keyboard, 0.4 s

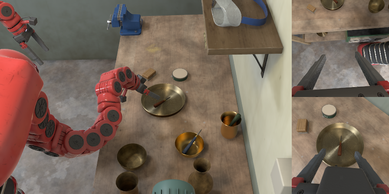R -55 1066 1077, 46 80 38, 64 0 -77, 80. L -491 848 1108, 39 92 -3, -4 -1 -100, 80. Camera 2062, -5 71 70, 100 7 0

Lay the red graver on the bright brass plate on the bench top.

R> r1 s1 L> d1
